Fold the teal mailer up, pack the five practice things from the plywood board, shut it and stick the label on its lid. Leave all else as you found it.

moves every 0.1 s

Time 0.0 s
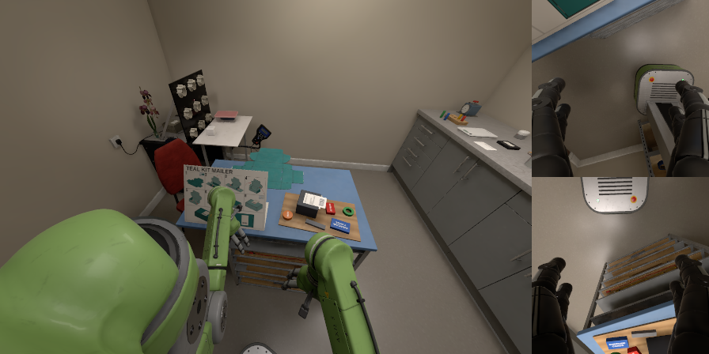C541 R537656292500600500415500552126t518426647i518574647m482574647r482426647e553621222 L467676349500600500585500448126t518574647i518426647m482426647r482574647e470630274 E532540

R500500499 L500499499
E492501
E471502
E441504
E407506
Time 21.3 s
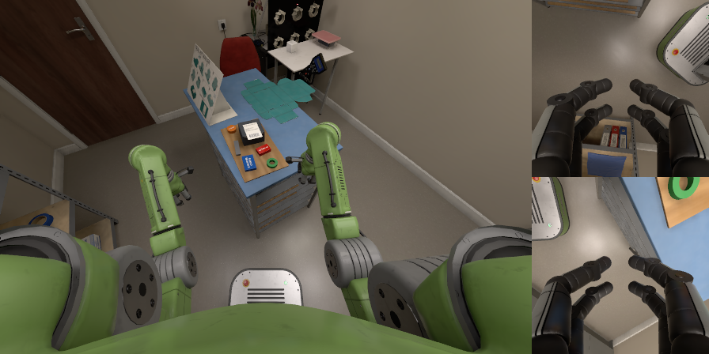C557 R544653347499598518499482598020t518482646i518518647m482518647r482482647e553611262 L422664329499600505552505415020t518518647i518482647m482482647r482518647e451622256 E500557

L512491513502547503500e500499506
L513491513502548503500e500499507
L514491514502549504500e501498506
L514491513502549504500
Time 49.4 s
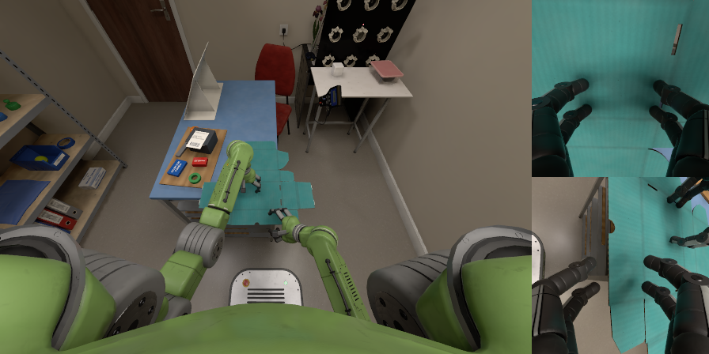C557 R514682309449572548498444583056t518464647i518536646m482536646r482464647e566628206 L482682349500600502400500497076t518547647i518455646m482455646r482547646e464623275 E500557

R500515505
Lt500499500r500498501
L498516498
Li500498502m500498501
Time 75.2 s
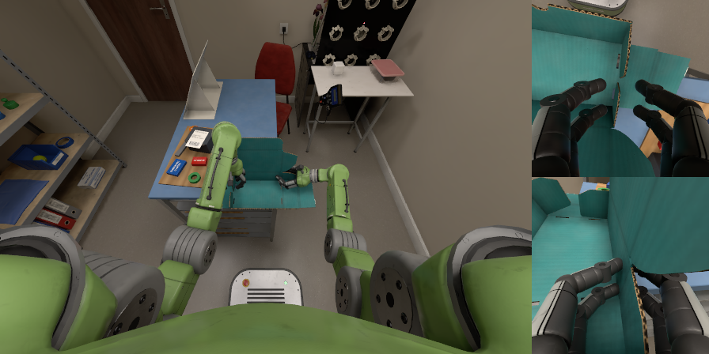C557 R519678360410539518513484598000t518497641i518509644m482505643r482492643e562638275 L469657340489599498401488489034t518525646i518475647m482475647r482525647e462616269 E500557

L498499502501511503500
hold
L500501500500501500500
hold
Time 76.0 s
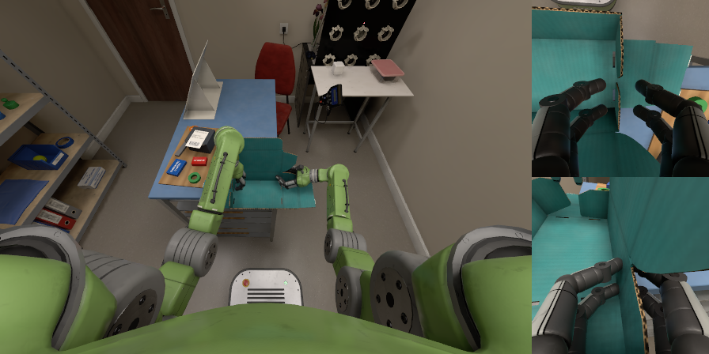C557 R519678360410539518513484598000t518497641i518509644m482505643r482492643e562638275 L469663341486599500401486499034t518525646i518475646m482475646r482525647e462618268 E500557

Rt500505497i500481490m500485492r500518491 L500535503
Rt500504498i500484492m500488494r500515493 L501523502
Rt500502499i500486493m500490495r500513494
Rt500502500i500487494m500492496r500512496 L500501500
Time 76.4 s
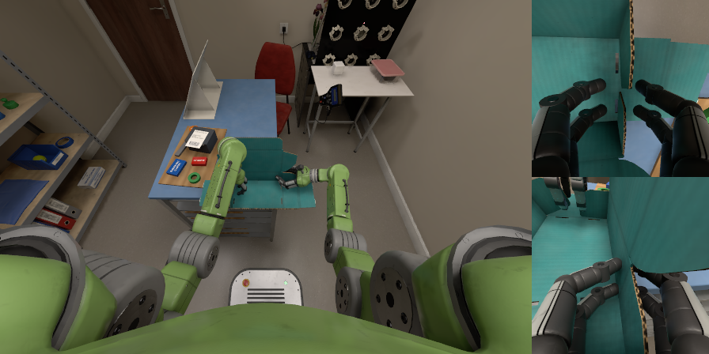C557 R519678360410539518513484598000t518496642i518509644m482505643r482491643e562637275 L469673341486599500401486499034t518525646i518475646m482475646r482525647e462622267 E500557

Rt500501500i500488495m500493497r500511496 Lt500498500i500503500m500502500r500497500
Rt500501500i500489495 Lt500496500i500505500m500505500r500494500
Rm500494497r500510497 Lt500496500
Ri500490495 Lt500496500i500505500m500505500r500494500
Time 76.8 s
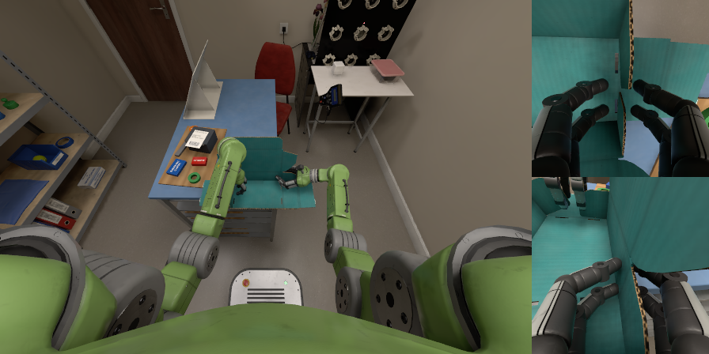C557 R519678360410539519513484598000t518495642i518510645m482506643r482491643e561637275 L469673341486599500401486499027t518521646i518479646m482479646r482521647e462622267 E500557

Rt500500501r500509497 Lt500496500i500505500m500505500r500494500
Rm500495497 Lt500496500i500505500m500505500r500494500
Lt500496500i500505500m500505500r500494500
Ri500490496m500495498 Lt500496500i500505500m500505500r500494500
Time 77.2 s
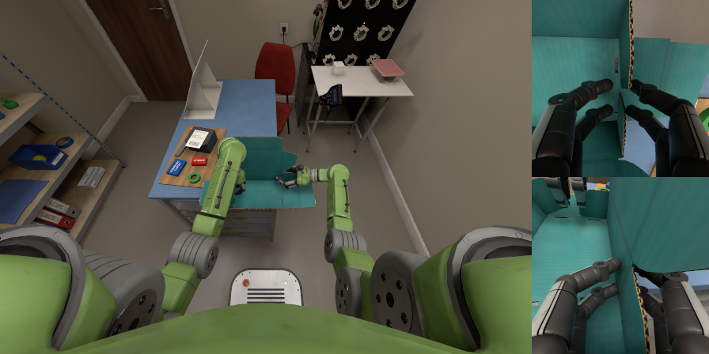C557 R519678360410539519513484598000t518495643i518510645m482506643r482491643e561637275 L469673341486599500401486499017t518517646i518484647m482484646r482514647e462622267 E500557

Lt500496500i500505500m500505500r500494500
Rt500500499 Lt500496500i500505500m500505500r500494499
Lt500496500i500505500m500505500r500494499
Lt500496500i500505500m500505500r500495500
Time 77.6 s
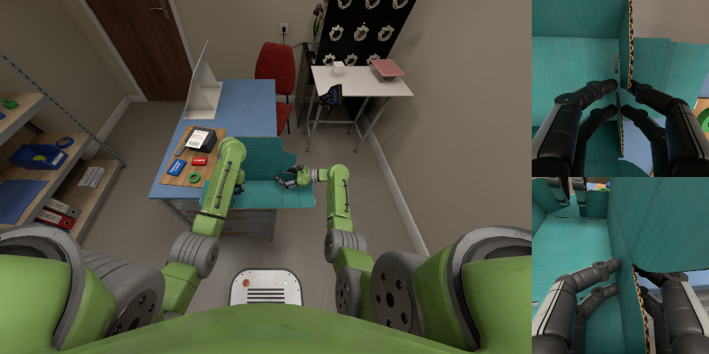C557 R519678360410539519513484598000t518494643i518510645m482506643r482491643e561637275 L469672341486599500401486499006t518512646i518490647m482490647r482508647e462622267 E500557

Rr500508498 Lt500496500i500505500m500505500
Lt500496500i500505500m500500499r500501500
Lt500499499i500502499m500503498r500496498
Lt500496498i500507496m500509496r500490495
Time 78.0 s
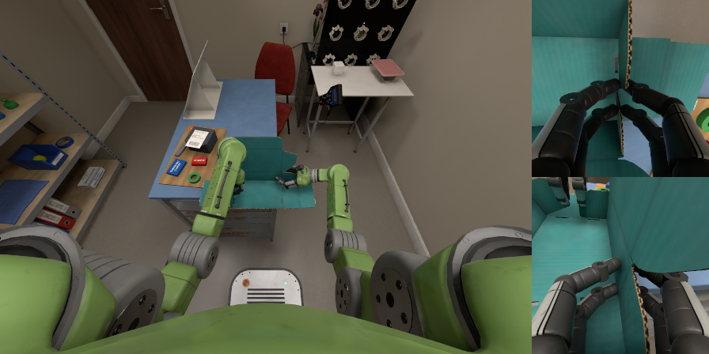C557 R519678360410539519513484598000t518494643i518510645m482506643r482491643e561637275 L469672341486599500401486499000t518509647i518493647m482490647r482508647e462622267 E500557

Lt500492496i500512493m500514494r500484493
Lt500490495i500514493m500516493r500483492
L500501500
L500504500t500491496
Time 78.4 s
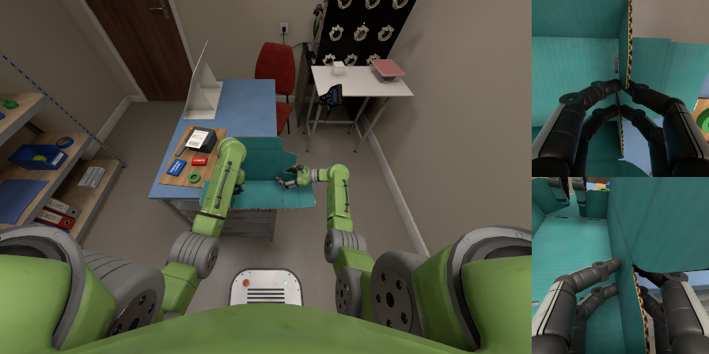C557 R519678360410539519513484598000t518494643i518510645m482506643r482491643e562637275 L469673341487599500401487499000t518508646i518494646m482492646r482506646e462623267 E500557

L500508500
L500512500
L500515500
Ri500491496 L500518500
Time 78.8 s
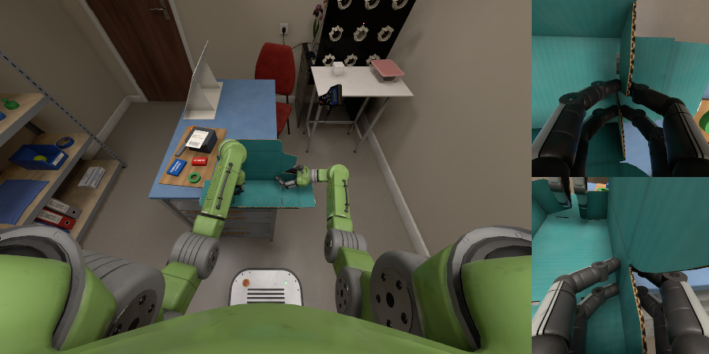C557 R519678361410539519513484598000t518493643i518509644m482506643r482492643e561638276 L469675342487599501401487499000t518508646i518495645m482493646r482506646e461623268 E500557

L499519500
Ri500493497
hold
L498511498
hold
Rt500501500i500495498m500496498r500505498 Lt501492496i500511495m500512495r500485493
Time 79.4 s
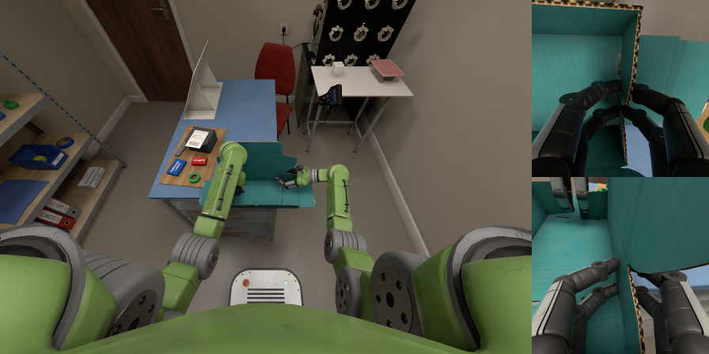C557 R519678361410539519513483598000t518493643i518509644m482506643r482492643e561638276 L469676343487599502401487499000t518509646i518495645m482494645r482507647e461625268 E500557

Rt500499501i500497499m500498499r500503500 L498513498t501494497i500509496m500510497r500487494
Rt500498501i500499500m500499500r500501500 L498516498t501495498i500507497m500508498r500489495
Ri500501500m500501500r500500501 L498517498i500506498m500507499r500490496
Rt500497501i500499499 L498516498t500496499i500505499m500506499r500491497
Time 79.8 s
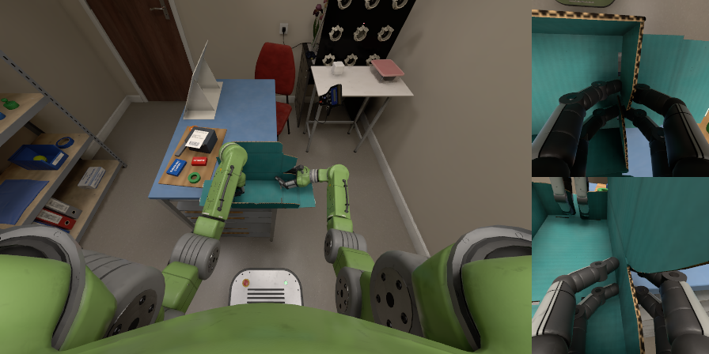C557 R519678360410538519513484598002t518491644i518509645m482507644r482492643e561638275 L469679342487599501401487499000t518509646i518495645m482493645r482507646e461625267 E500557

Ri500500499m500502501r500500501 L499512497i500504499r500492497
Rt500498501r500499501 Lr500493498
Ri500501500m500502501
Li500504499m500506498
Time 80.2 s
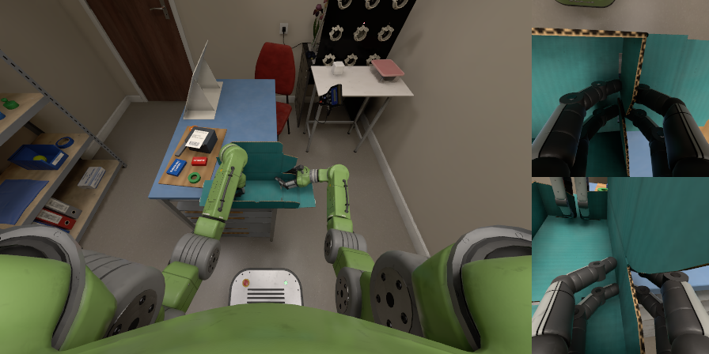C557 R519678360410539519513484598005t518489645i518510644m482509644r482492643e561638275 L469680342487599501401487499000t518510647i518495646m482493646r482507647e462626267 E500557

Rr500498502
Lt501496498
Rt500499501 Lt501495498i500507497m500509497r500489496
Ri500501501m500502501r500497502 Lt501485492i500521488m500522488r500476487
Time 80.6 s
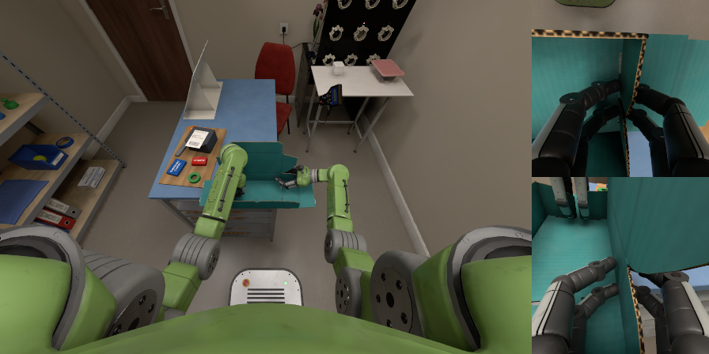C557 R519678360410539519513484598006t518488645i518510644m482510645r482492643e561638275 L469680342487599501401487499000t518509646i518495646m482493646r482507647e462626267 E500557

R501508499t500496501i500504502m500505501r500494503 Lt500474485i500534476m500535476r500462474
R511500499t500490501i500511502m500512502r500486504 Lt500469479i500540467m500542467r500455464
R523492499t500496501i500505502m500505502r500492504 Lr500455464
R536487500t500493501i500508501m500508501r500486503e512498504
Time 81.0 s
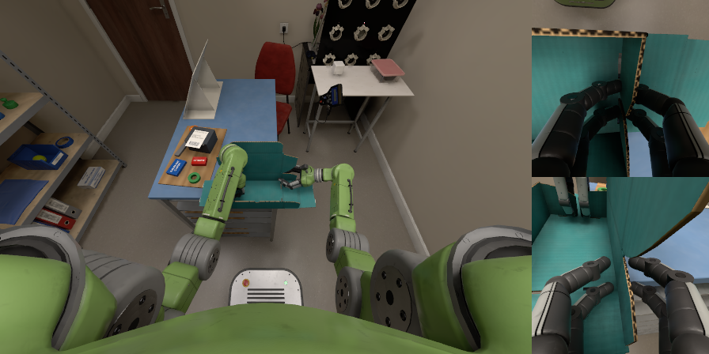C557 R525675360410539518513484598020t518482647i518518647m482518647r482483647e563637274 L469680341487599501401487499000t518508645i518496644m482495644r482506646e462626266 E500557

R544484500t500491500i500510500m500510500r500487500
R549486500t500489500i500512500m500512500r500488500
R550487501499500499500t500500499i500501500m500501500r500501500
R537490496495499494500t500499500i500502500m500502500r500499500
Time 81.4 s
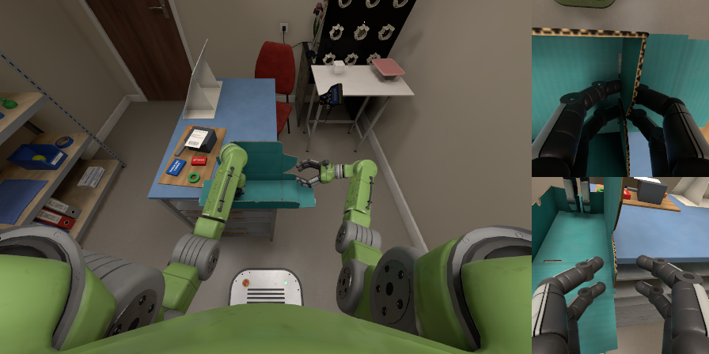C557 R545669360410540518513485598035t518474647i518526647m482526647r482474647e570634278 L469680341486599501401486499000t518508645i518496644m482495644r482506646e461625266 E500557

R521490490491498488500t500494500i500506500m500506500r500495500
R509489486488497484500t500486500i500513500m500513500r500487500
R506489485487497483500t500483500i500517500m500517500r500483500
R504490486488497483500t500483500i500519500m500518500r500482500 L499505498499501500500
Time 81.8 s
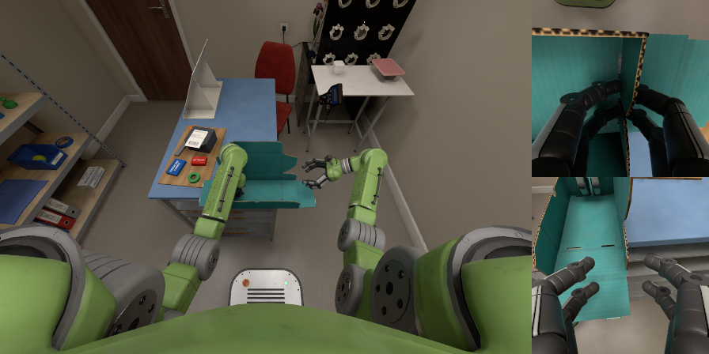C557 R550666354421560508508498600064t518459647i518539647m482539647r482461647e570629278 L469680341486599501401486499000t518508645i518496644m482495644r482506646e461625266 E500557

R502491487489497483500t500483500i500519500m500519500r500481500
R498494489491496482500t500482500i500519500m500519500r500481500
R493496491493495482500t500483500i500519499m500519499r500481499
R490497491495495481500t500482500i500518499m500518499r500482499
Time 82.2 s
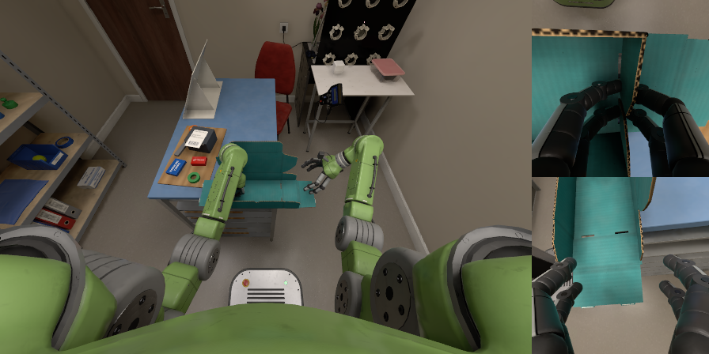C557 R549664350438579497504507600109t518437647i518563647m482562647r482438647e566625279 L469680342486599501401486499000t518508645i518496644m482495644r482507646e461625266 E500557

R489499491497496481500t500483498i500518497m500518497r500482497
R491500490500496482500t500483494i500518494m500518494r500482494
R493501489502497484500t500486492i500518491m500518491r500482491e487499487
R497501487505497485500t500482488i500519488m500519488r500481488
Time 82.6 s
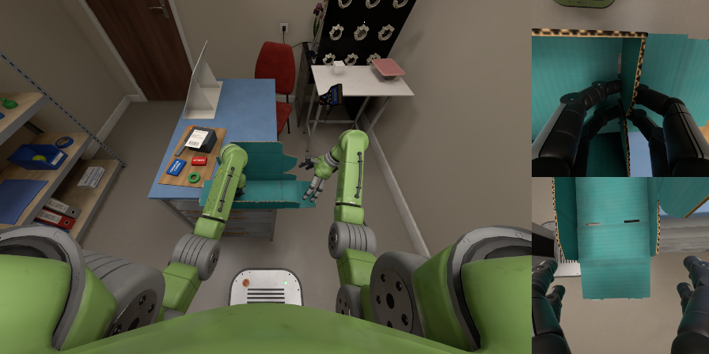C557 R547665346460591495501505600126t518417641i518584640m482584640r482416641e561625275 L469680341486599501401486499000t518508645i518496644m482495644r482507646e461626266 E500557

R499502486507498487500t500485490
R500502489505499491500
Rt500498498
L499505498
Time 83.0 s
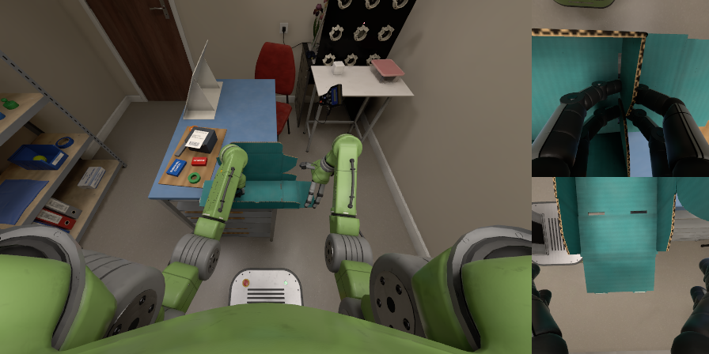C557 R547666343470595501500499600126t518405632i518594633m482594634r482405633e558628269 L469681342486599501401486499000t518508645i518496644m482495644r482507646e462626266 E500557

Rt500501500
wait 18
Lt500471481i500539469r500455463
hold
hold
hold
hold
R499499498
R499498497
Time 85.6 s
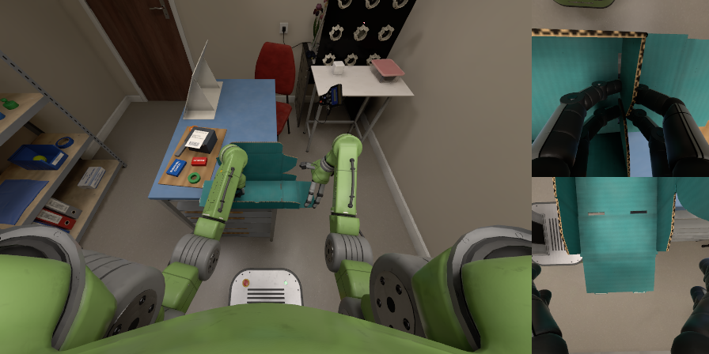C557 R547666343469595500500500600126t518405632i518594633m482594634r482405633e558627269 L469681342486599501401486499000t518508645i518496644m482495644r482506646e461626266 E500557

hold
hold
hold
R491509500500499500500 Le500496500
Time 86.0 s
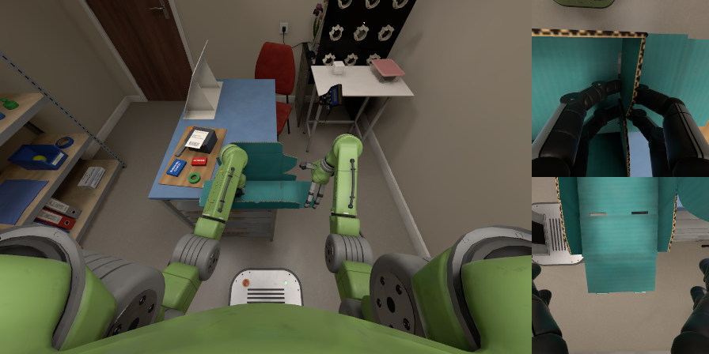C557 R547666342469595500500499600126t518405632i518594633m482594634r482405633e558627269 L469681342486599501401486499000t518508645i518496644m482495644r482506646e461626266 E500557

R483519500
R480527499
R482527499t500502502i500498501m500499501r500502501
R486519499t500504503i500494504m500494504r500505504
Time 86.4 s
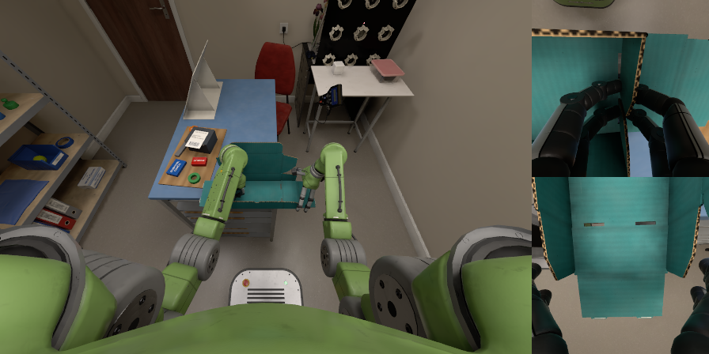C557 R539677342469595499499500600126t518406633i518593634m482594634r482406634e556632267 L469681342486599501401486499000t518508645i518496644m482495644r482506646e461625266 E500557

R490507500t500502502i500497502m500497502r500502502
R492500500t500504502i500494503m500495503r500506503
R493499499t500512506i500482508m500483507r500518508
R495500499t500505504i500496504m500495504r500502501
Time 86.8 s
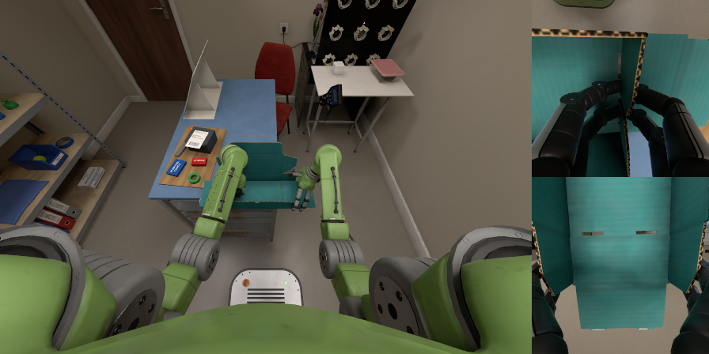C557 R536677342469595500499500600126t518415638i518582640m482582640r482418640e555633267 L469681342486599501401486499000t518508645i518496644m482495644r482506646e461625266 E500557

R497500500t500504504i500498503m500496504r500502503
R498500500t500494496i500509495m500498503r500503503
R498500499t500502501i500493503m500495502r500506503
R497499499i500493503
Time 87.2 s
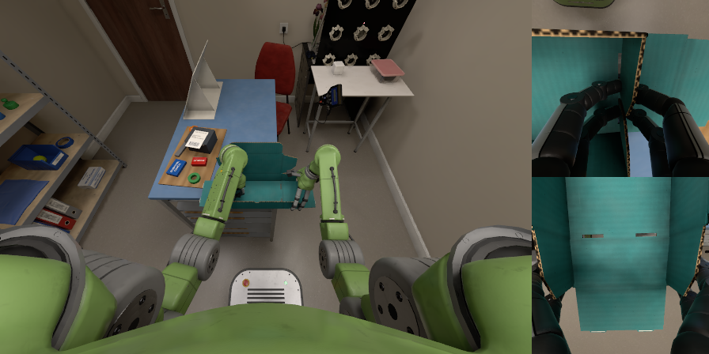C557 R536678342469595500499500600126t518414638i518584640m482579643r482420642e555633267 L469681342486599501401486499000t518508645i518496644m482495644r482506646e461625266 E500557

Rt500508505i500487506m500493502r500507503
R498500500i500493504m500496502r500504502
R498500500t500506504i500494504m500495503r500506503
Rt500510506i500490506m500491505r500510505
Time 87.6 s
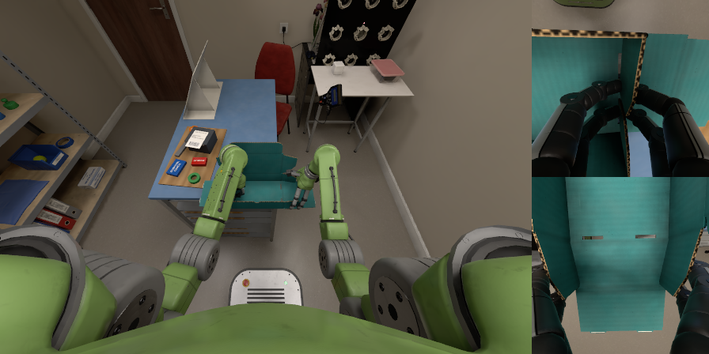C557 R535677342469595500499500600126t518420643i518577644m482574645r482426645e555633267 L469681342486599501401486499000t518508645i518496645m482495644r482506646e461625266 E500557

R498500499m500491504
R497501499t500508504i500490505m500492504r500508504
Rt500506502i500491503m500495502r500505502
Rt500506502i500491502m500494502r500506502
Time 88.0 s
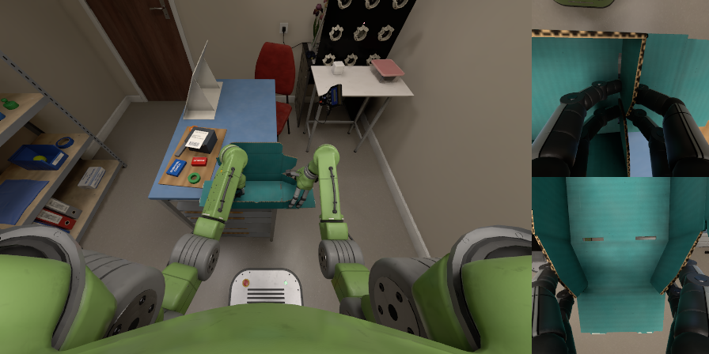C557 R535677342469595500499500600123t518429647i518568649m482565650r482435649e555633267 L469681342486599501401486499000t518508645i518496645m482495644r482506646e461625266 E500557

R498501499t500507502i500490501m500493501r500507501
R497500499t500507502i500490501m500491501r500508501
R497500499t500508502i500488502m500491501r500509501
R497500500t500509501i500487501m500491500r500509500
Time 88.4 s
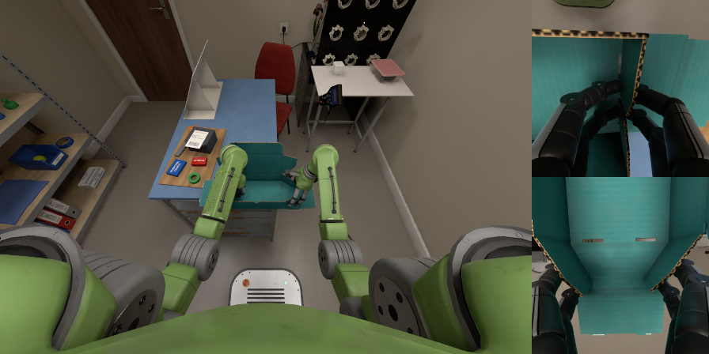C557 R534677342469595500499500600111t518434649i518562649m482555651r482444651e555633267 L469681342486599501401486499000t518508645i518496645m482495644r482506646e461625266 E500557

R496500500t501510501i500486501m500491500r500510500
R495500500t501511500i500484500m500490499r500510499
R495500499t501513500i500483500m500489499r500511499
R495499499t500514500i500482499m500488498r500512498
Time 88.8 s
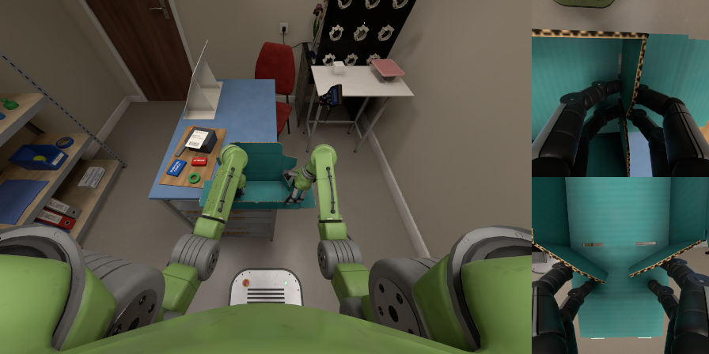C557 R533678342469595500499500600089t518444649i518549649m482543650r482457650e554633267 L469681342486599501401486499000t518508645i518496645m482495644r482506646e461625266 E500557

R495499500t500516499i500479498m500486497r500514497
R493499500t500520497i500477495m500483495r500516495
R491500500t500525495i500474493m500479493r500521493
R490499500t500524495i500476492m500480493r500520493
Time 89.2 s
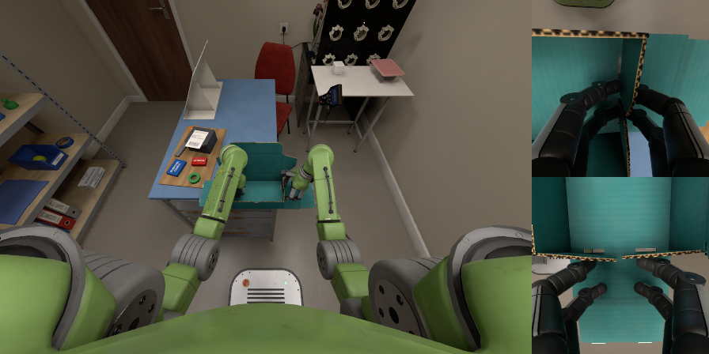C557 R530678342469595500499500600039t518468645i518524644m482522644r482478644e554633267 L469681342486599501401486499000t518508645i518496644m482495644r482507646e461625266 E500557

R489499500t500520496i500480494m500483494r500518494
R483499500t500506499i500495499m500497499r500504499
R478500499t500497502i500508504m500509504r500491504
R476500499t500484504i500523506m500524507r500476507
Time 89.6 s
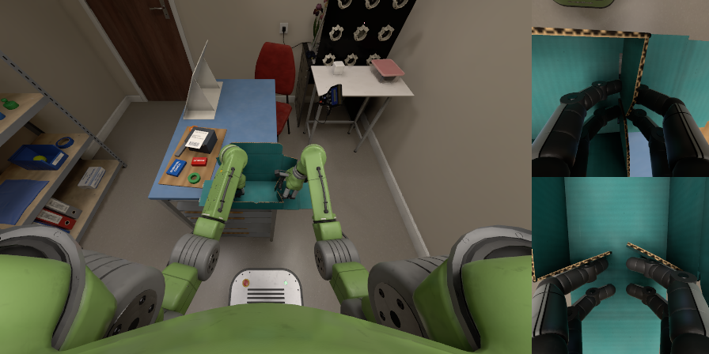C557 R523678342469595500499500600024t518477644i518517643m482518643r482483643e552633267 L469681342486599501401486500000t518508645i518496644m482495644r482507646e461625266 E500557

R478500500t500492503i500515505m500514505r500486505
R482499500t501490502i500517503m500512502r500488502
R486499500i500510501m500503500r500497500
R489500499t501489500i500514500m500508500r500492500
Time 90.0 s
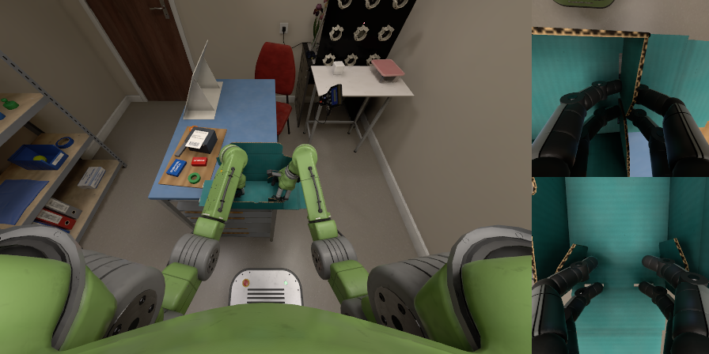C557 R517677342469595500499500600053t519466647i518535647m482532647r482468647e551633268 L469681342486599501401486500000t518508645i518496644m482495644r482506646e461625266 E500557

R491500499t500494500i500508499m500503500r500497500
R494500499t500490500i500511499m500507500r500493500
Rt500487499i500515498m500511500r500489500
Rt500481499i500522498m500516500r500484500
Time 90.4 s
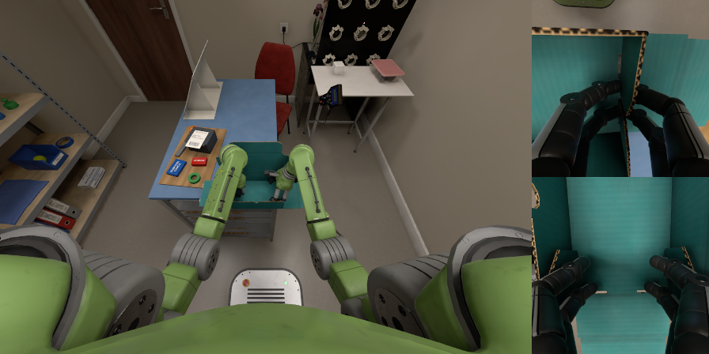C557 R515678342469595500499500600074t519455647i518544647m482541647r482459647e550633268 L469680342486599501401486499000t518508645i518496644m482495644r482507646e461625266 E500557

Rt500476497i500527496m500518500r500482500 Li500539470m500541467r500455462
Rt499478497i500526496
Rt499481496i500526495 Lt500470480i500539469m500540469r500455464
Rt499484496i500525494
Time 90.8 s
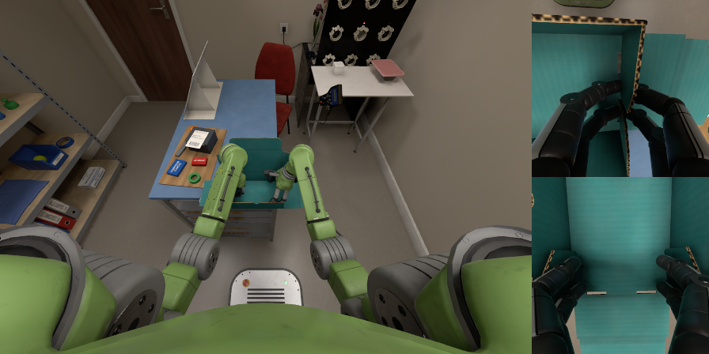C557 R515678342469595500499500600091t519445647i518551648m482555647r482447647e550633268 L469680342486599501401486499000t519508645i518496644m482495644r482507646e462624267 E500557

Ri500525494r500495500
Rt499483496i500526493r500495499
Rr500495499
Ri500527492
Rr500494499
Rt500482495i500528491r500494498
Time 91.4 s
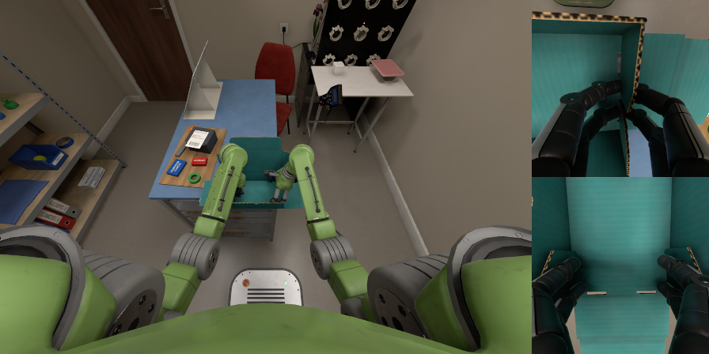C557 R515678342469595500499500600092t518444647i518553648m482556647r482445647e550633268 L469680342486599501401486500000t519508645i518496644m482495644r482507646e462624267 E500557

hold
Ri500529490r500493498
Rt500481495
R500499500t500493498i500515495m500498499r500499499
R501497500t500504500i500500499m500494500r500506500
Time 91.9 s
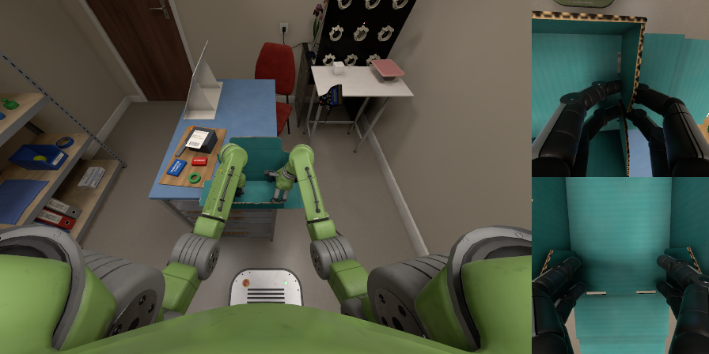C557 R515677342469595500499499600090t518445647i518551648m482555647r482446646e550633268 L469680342486599501401486500000t519508645i518496644m482495644r482507646e462624267 E500557

R502491500t500509501i500494500m500487501r500513501
R504474500t500504500i500499500m500493501r500508501
R506457499499500500500t500495499i500508499m500503500r500497500
R510455495495500500500t500490499i500513498m500511499r500488499
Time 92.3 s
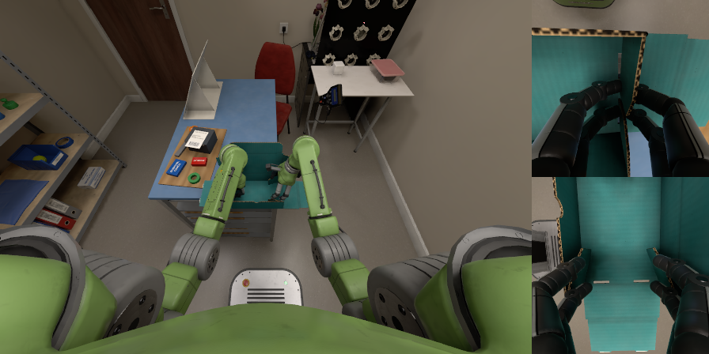C557 R517665341469595499499500600084t519449647i518549647m482549647r482452647e550629269 L469681342486599501401486499000t518508645i518496644m482495644r482507646e461625266 E500557

R513465490491500500500t500491500i500512499m500511499r500488499
R518478485486500500500
R523489483484499500500i500503500
R532500489488493503500
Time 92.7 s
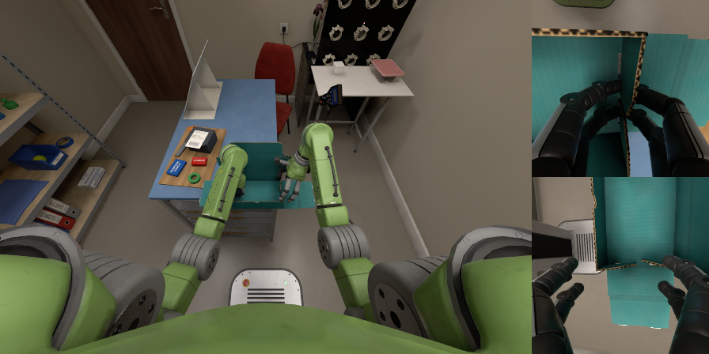C557 R525658336469593482498518598101t519442647i518558647m482558646r482442646e552617272 L469681342486599501401486499000t518508645i518496644m482495644r482506646e462625266 E500557

R539507498494486507500
R543510503499483510500
R543511503502484510500
R541511501505485509500
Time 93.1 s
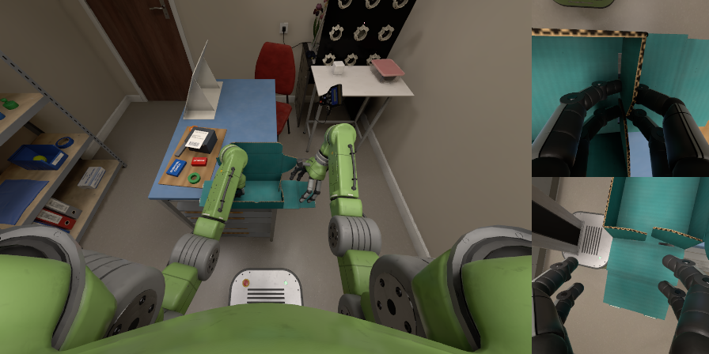C557 R542662336461588474474517595100t519442647i518558647m482558646r482442646e558613276 L469681341486599501401486499000t518508645i518496644m482495644r482507646e461625266 E500557

R538510501507486509500
R536509500509486509500
R535509500510487510500
R535509500511488510500
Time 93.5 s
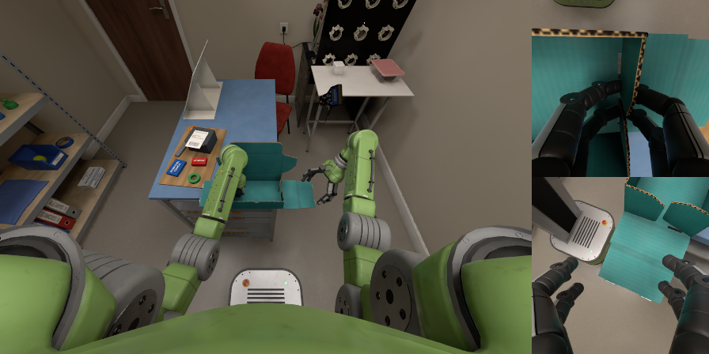C557 R557666337453585476455500589100t519442647i518558647m482558646r482442646e564614278 L469681342486599501401486499000t518508645i518496644m482495644r482507646e461625266 E500557

R534508500511488510500
R532509499512487509500
R528509498512488509500
R521510495513489508500
